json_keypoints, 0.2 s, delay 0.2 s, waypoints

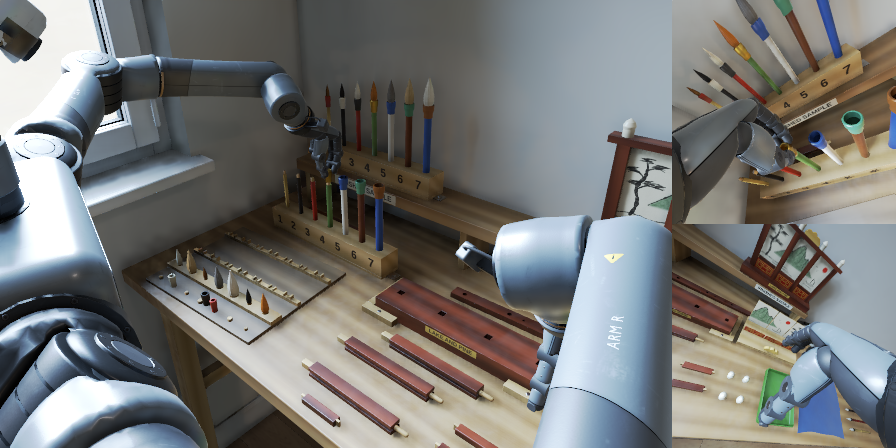R 538 -279 263, 0 0 -100, 100 0 0, 96, tips 17 -13 122, 29 106 123, 6 107 125, -18 107 121. L 646 476 204, 3 1 -100, -89 -45 -3, 10, tips 17 -34 123, 25 -59 124, 6 -61 125, -14 -43 56. Base. Camera 113 -542 711, 41 77 -49, 87 -49 -5
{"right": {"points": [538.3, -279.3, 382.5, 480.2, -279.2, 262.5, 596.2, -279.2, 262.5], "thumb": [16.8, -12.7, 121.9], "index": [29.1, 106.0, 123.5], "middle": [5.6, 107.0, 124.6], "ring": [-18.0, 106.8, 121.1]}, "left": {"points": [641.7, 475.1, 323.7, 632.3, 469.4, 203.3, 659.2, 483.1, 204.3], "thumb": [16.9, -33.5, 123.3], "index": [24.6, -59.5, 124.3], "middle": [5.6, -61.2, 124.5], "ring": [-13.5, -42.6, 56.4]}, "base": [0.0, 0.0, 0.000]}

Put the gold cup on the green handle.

{"right": {"points": [538.1, -279.5, 382.5, 480.2, -279.4, 262.4, 596.2, -279.4, 262.5]}, "left": {"points": [639.7, 480.7, 323.4, 637.2, 473.3, 203.3, 655.0, 482.3, 204.0], "thumb": [18.0, -47.5, 119.1], "index": [23.6, -53.6, 122.1], "middle": [5.6, -53.3, 121.4], "ring": [-13.4, -42.3, 56.5]}, "base": [0.0, 0.0, -0.001]}
